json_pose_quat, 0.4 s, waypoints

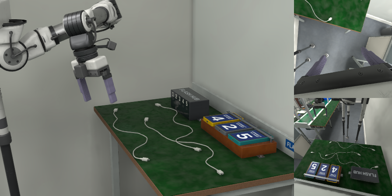R 532 -263 1013, 23 -1 -97, 63 -76 16, 110. Base. Camera 551 -1571 1403, 9 95 -29, 99 -10 -2
{"arm": {"position": [0.532, -0.263, 1.013], "rotation": [0.047, 0.932, 0.345, 0.106], "gripper": 0.110}, "base": [0.000, 0.000, 0.000]}

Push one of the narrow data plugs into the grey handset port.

{"arm": {"position": [0.535, -0.262, 1.011], "rotation": [0.046, 0.932, 0.345, 0.104]}, "base": [0.067, 0.015, 0.000]}
